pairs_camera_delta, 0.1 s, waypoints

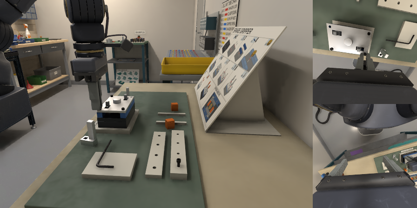R -373 -123 181, 1 93 36, 31 -34 89, 110. L -152 0 513, 1 93 36, -1 36 -93, 7. Base. Camera 266, -1 -93 -36

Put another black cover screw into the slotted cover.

R: position x=+0 y=+0 z=+0 rotation rx=+0.0 ry=+0.0 rz=+0.0 | L: position x=+1 y=-1 z=+0 rotation rx=+0.1 ry=+7.2 rz=+2.7 grip=+5 | base forward=+0 left=+0 turn_left=+0.0
